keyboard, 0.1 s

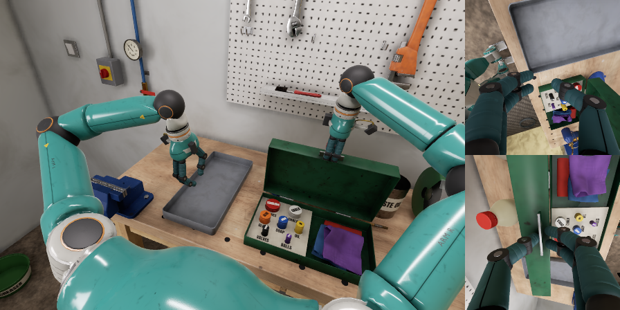R 312 381 608, 9 97 21, -36 23 -91, 7, tips 0 -13 146, 12 12 147, -12 11 146. L -87 455 570, 21 97 9, 57 -20 79, 26, tips 0 22 145, 12 -21 147, -12 -21 146. Base. Camera 665, 3 55 83, 100 -5 0

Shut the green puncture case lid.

R> a2 f1 s6 i1 x1
